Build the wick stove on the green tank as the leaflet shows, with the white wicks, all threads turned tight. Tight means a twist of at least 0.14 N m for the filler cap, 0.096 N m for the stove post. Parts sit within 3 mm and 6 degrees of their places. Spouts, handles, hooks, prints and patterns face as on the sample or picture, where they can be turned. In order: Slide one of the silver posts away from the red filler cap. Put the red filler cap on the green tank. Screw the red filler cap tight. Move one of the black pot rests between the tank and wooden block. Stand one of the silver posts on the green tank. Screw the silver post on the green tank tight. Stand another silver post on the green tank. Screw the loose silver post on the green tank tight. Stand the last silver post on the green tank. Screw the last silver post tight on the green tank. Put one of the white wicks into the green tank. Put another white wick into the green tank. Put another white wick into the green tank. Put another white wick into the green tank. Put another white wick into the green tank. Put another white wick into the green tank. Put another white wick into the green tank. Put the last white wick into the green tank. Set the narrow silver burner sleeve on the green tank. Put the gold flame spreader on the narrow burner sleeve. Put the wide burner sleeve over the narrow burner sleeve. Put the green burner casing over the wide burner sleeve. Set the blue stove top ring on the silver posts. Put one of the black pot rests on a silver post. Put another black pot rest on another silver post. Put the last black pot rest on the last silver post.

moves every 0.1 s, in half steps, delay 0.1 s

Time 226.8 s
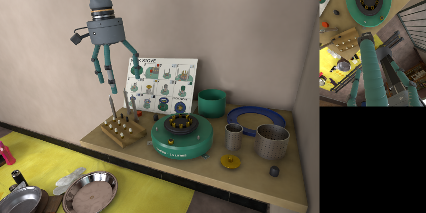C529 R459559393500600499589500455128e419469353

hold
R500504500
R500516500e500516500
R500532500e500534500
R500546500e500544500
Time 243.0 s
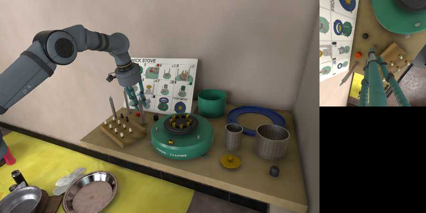C529 R463605446510597521556512418033e424523382

R489494476
R485490466
R479488461500500500520
R479488465
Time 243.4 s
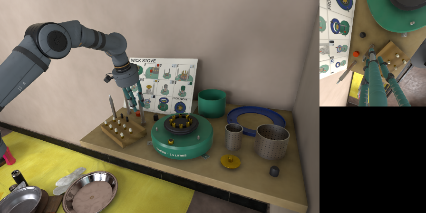C529 R461604441510597522556513418033e421516379

R475490474498496498500
R467488489499488494500
R455488506499480490500
R455490522498474486500
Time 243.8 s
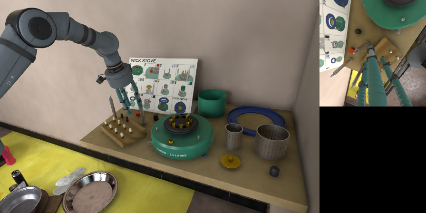C529 R456602436511597522559511420053e416508374

R459498537498470484500
R471508549498468482500
R484518556500468482500
R499528564501470480500
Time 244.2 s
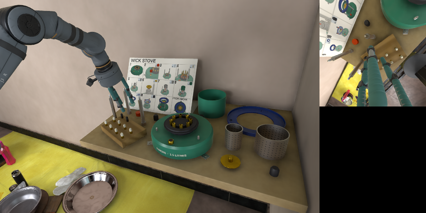C529 R447601443518595525576503435053e408507377

R509538568503470480500
R520546573503470478500
R530552577503470478500
R534558575503470478500
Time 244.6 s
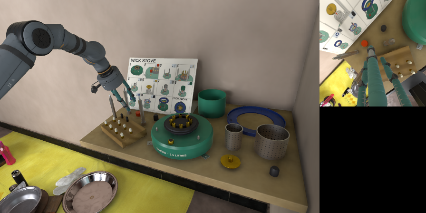C529 R449609458525592530588491454053e408517386

R533558569503472480500
R525546550502480484500
R514530532502486488500
R508514517
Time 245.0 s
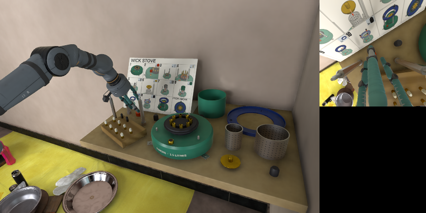C529 R455621471531588535593478472053e410536394

hold
hold
hold
hold
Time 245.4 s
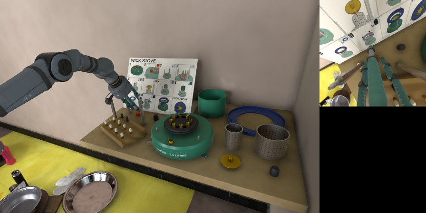C529 R456622474533587537594476474053e411539395

hold
hold
R502514502500500498500
R505526505498498498500
R505532507
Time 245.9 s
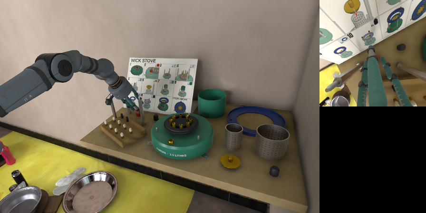C529 R456624474533587537593475474053e410540395

R507528507
R503518505
R500506502
hold
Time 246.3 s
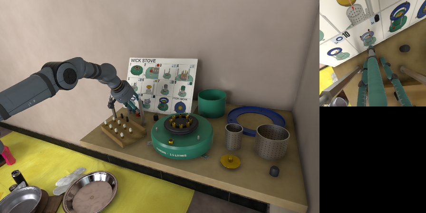C529 R457629475533587537594475475053e411547396

R498500500500500500478
hold
R500500500
hold
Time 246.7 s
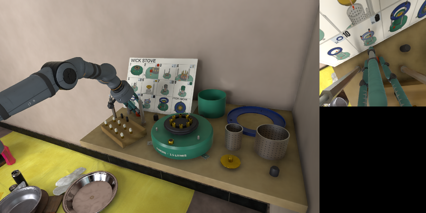C529 R457629475533587537594475475039e411547396

hold
hold
hold
R500500500500500500490
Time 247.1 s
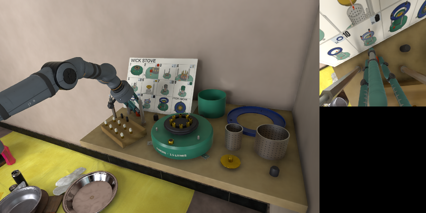C529 R457629475533587537594475475038e411547396

R500496500
R500480500
R500458498
R503428496500498500500
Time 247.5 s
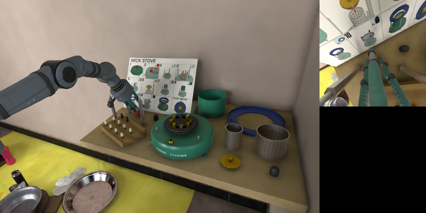C529 R457626475533587537594475475038e411545396

R507408493498496502500
R514398486497492504500
R521398479497490506500
R526402469495486505500
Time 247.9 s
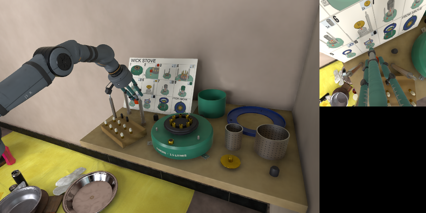C529 R459607473531588537595476479038e413534393

R530408460495484505500
R536418446497482506500
R540430433497478506500
R543446421497476504500
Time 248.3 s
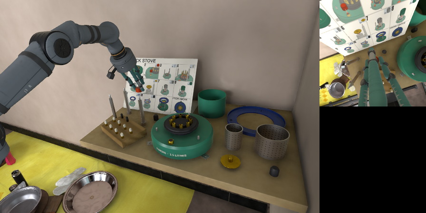C529 R467586461522590539598479494038e422520381

R544464411499476504500
R543482405500476502500
R542498401500478500500
R540512402500480500500
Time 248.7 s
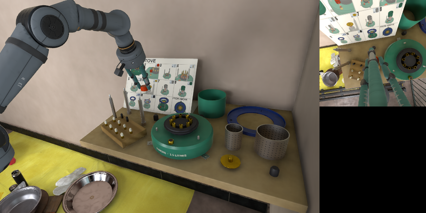C529 R475581444514590542598480509038e428509369

R538522402502482500500
R537532404502484498500
R537538406502484498500
R535544410500484498500
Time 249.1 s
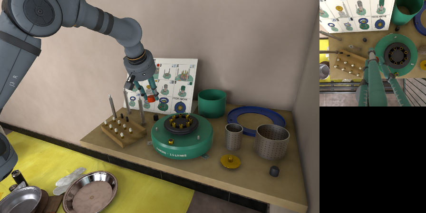C529 R483586423510589545595478521038e435501353

R536548412502486498500
R536552414502488498500
R538556416502488498500
R539556425502488498500
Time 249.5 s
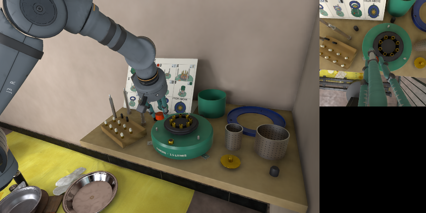C529 R490597405506588548592477530038e444500341

R538556430500490498500
R529544448500492498500
R519530466500494498500
R510514483
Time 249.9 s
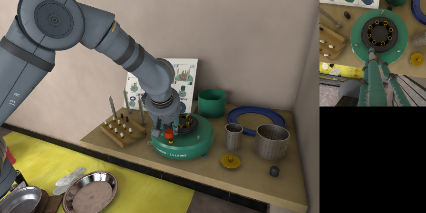C529 R497608391504587550590475537038e455506332

R505504495
R500500500
hold
hold
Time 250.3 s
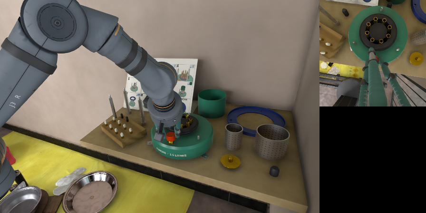C529 R498609390504587549589475537038e456506332

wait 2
R500502500500500502500
R498504500501500506500
R498508500
R500512498
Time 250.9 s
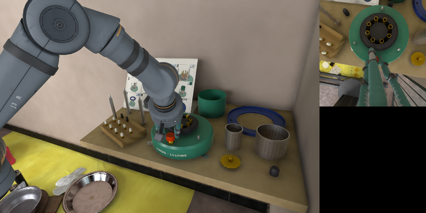C529 R497609390501587550590477537038e457507332

R500514500
R500516500
R500512500
hold
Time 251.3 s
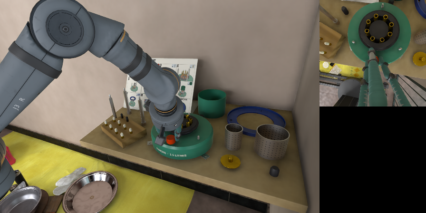C529 R497612390502587550590477537038e458508332

hold
R500504500500500500510
hold
hold
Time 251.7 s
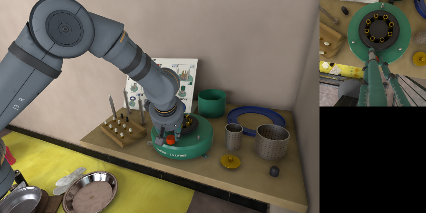C529 R497612390502587550590477537043e458509332

hold
R500488498
R499472492
R499466490498498500494
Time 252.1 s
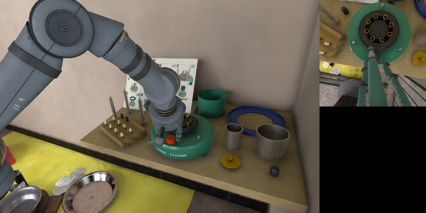C529 R498611390502587550590477537048e458508332

R499470490496492497500
R499476494489482492500
R499486496482470487500
R498494500476456483500
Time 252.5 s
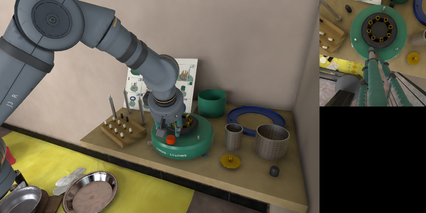C529 R497605388501589545585476547042e455505331

R500500498470446480500
R500506498466440481500
R500510500466438483500
R499514504467438487500
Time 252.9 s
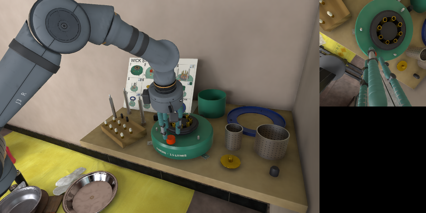C529 R497605387499597524556481581042e454508338

R499516506469442492500
R499514504475454494500
R502512502482468496500
R502506500490480499500
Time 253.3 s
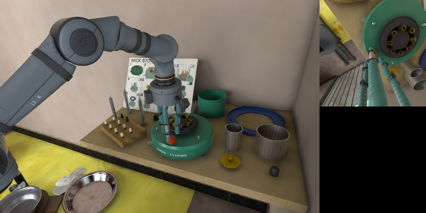C529 R497608388499600503520497598042e454516349

hold
hold
hold
hold
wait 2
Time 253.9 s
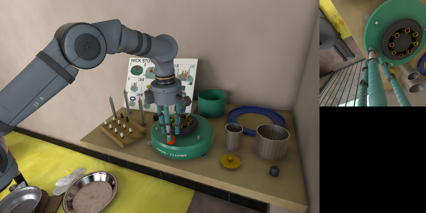C529 R497608388499600500514500599042e455519351

hold
R500510500498500498497
R500520500496502497500
R500524502
R500522500500500500484
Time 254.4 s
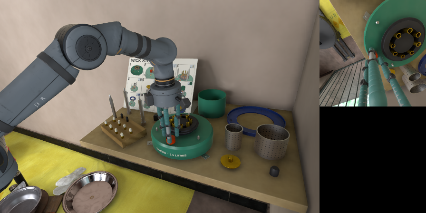C529 R497612388500600498515502599039e455520353

R500514498
hold
hold
hold
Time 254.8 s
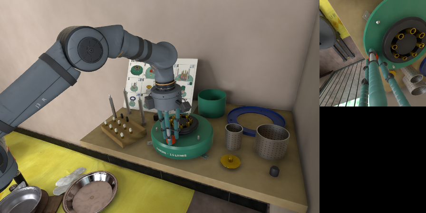C529 R497613388500600499514501599032e455521353

hold
R500502500500508500500
R500502500500544500500
R500502500500584500500
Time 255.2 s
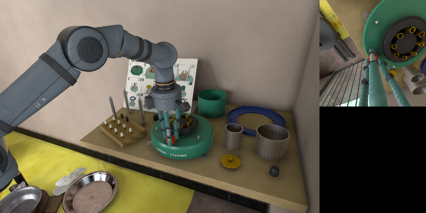C529 R497613388500600499520501598031e455521353

R500502500500604498500
R500502500500608498500
R500502500500608500500
R500502500500608500500
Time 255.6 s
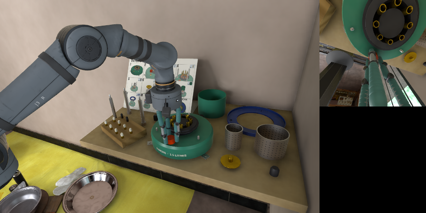C529 R497613388500600499588501548031e454520354

R500502500498608498500
R500502500498608500500
R500502500500608498500
R500502500498608498500
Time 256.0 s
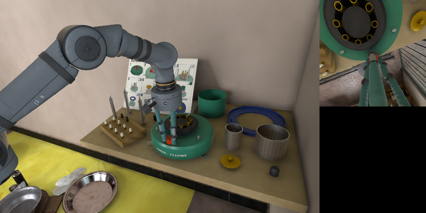C529 R497613388500600499598500480031e454520355

R500502500500608500500
R500502500500608500500
R500502500498608500500
R500502500500610498500
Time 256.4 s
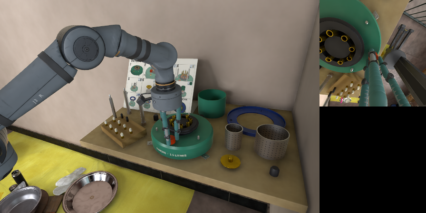C529 R497614388500600499554499416031e452520356

R500502500500610498500
R500502500500608500500
R500502500500608500500
R500502500498608498500
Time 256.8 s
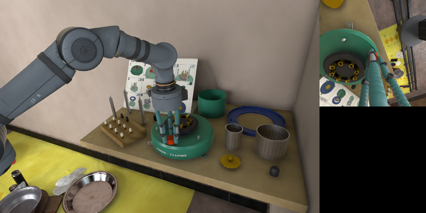C529 R497614388500600499476499403031e451521357

R500502502498608498500
R500502502500608500500
R500502500500608498500e488516511
R500502502500608498500
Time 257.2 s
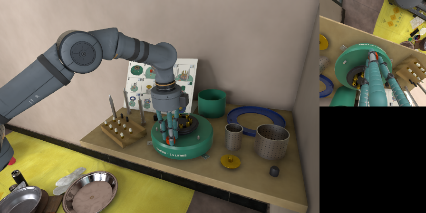C529 R497614388500600499413499450031e450523359

R500502502500608498500
R500502502500600498500
R500502502500564500500
hold
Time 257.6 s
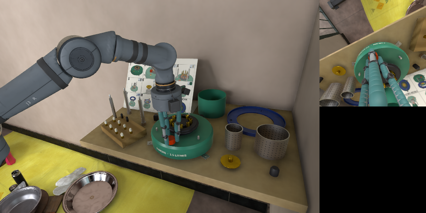C529 R497614388500600499402500522031e448526360

hold
hold
R500502502500500500510
R500502502500500500507
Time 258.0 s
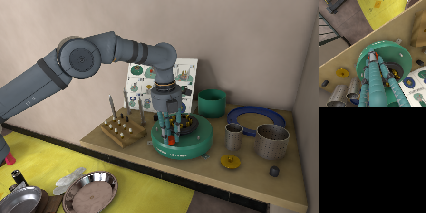C529 R497614388500600499404500526032e448527360

hold
hold
R502494498500488498500
R502484500500468500500
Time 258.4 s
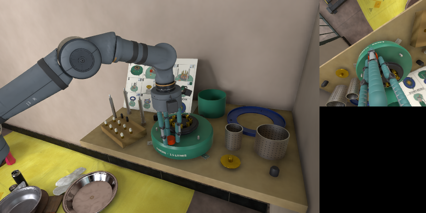C529 R497614388500600499403500525038e448527360

R500478500500442500500
R500476500500418500500
R498482500500404500500
R500492500500398500500
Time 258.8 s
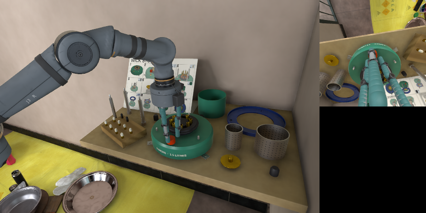C529 R497609388500600499403500477038e448523359

R500500500498398502500
R500500500498398502500
R500500500500398502500
R500500498502398502500
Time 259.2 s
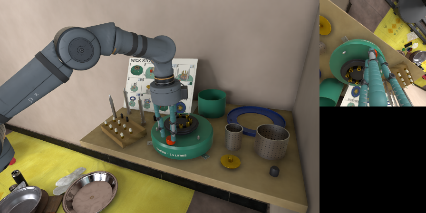C529 R497609388500600498445499416038e449521359

R500500498500398502500
R502500500500398500500
R500500502500398500500
R498500500500398502500
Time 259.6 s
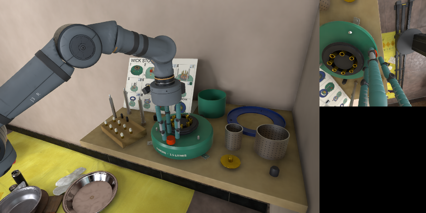C529 R497609388500600499527498404038e451519357

R500500498500398502500
R502500498500398502500
R500500500500398502500
R500500500500398500500
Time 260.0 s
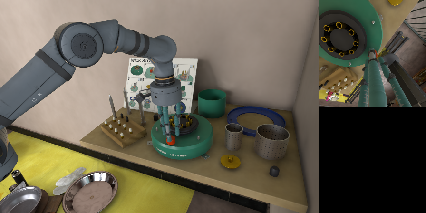C529 R498609388500600498586499449038e452519355

R500500500500398500500
R500500500500398502500
R500506500500398502500
R500516500500398502500
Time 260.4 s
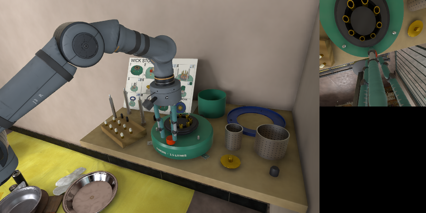C529 R498609388500600499599500514038e453519354

R498522500500410502500
R500522500500430500500
R500516500500454500484
R500508500
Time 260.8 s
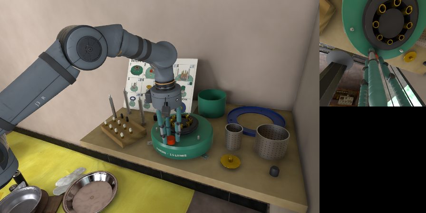C529 R497613388500600498574501567038e454520354

hold
hold
hold
hold
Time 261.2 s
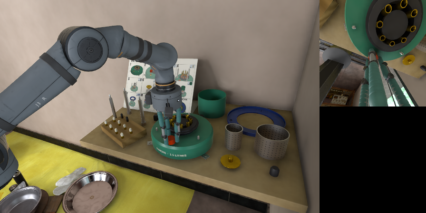C529 R497614388500600498571501571032e455521354

hold
hold
R500500500502522500500
R500500500502562498500
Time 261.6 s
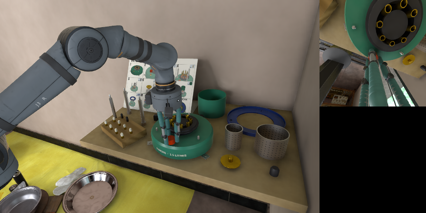C529 R497614388500600498572501569031e455521354

R500500502500592498500
R500500502500602498500
R500500500500602498500
R500500500500602498500
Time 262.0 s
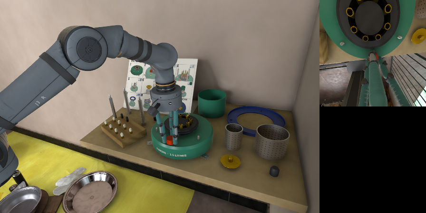C529 R497614388499600499600501500031e454521355

R500500500500602498500
R500500500500602498500
R500500500500602498500
R500500500498604498500
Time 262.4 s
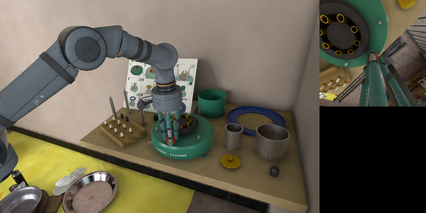C529 R497614388499600499573500431031e453521356

R500500500498604498500
R500500500498602498500
R500500500498602498500
R500500500498602498500
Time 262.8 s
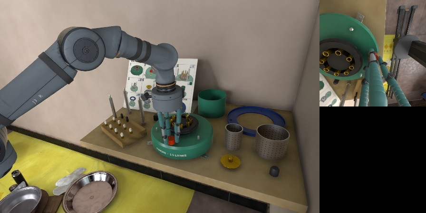C529 R497614388499600500514500401031e452521357

R500500500498604498500
R500500500498602498500
R500500500498602498500
R500500500498602498500
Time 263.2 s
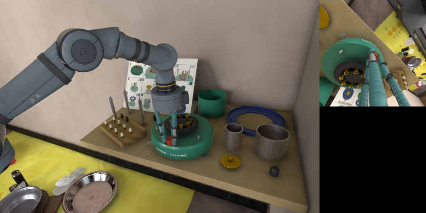C529 R497614388500600500434500425031e450522358

R500500500498604500500
R500500500498604500500
R500500500498602500500
R500500500498602500500
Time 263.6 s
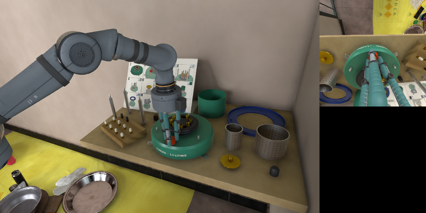C529 R497614388500600500402500482031e449524359

R500500500498580500500
R500500500498540500500
hold
hold
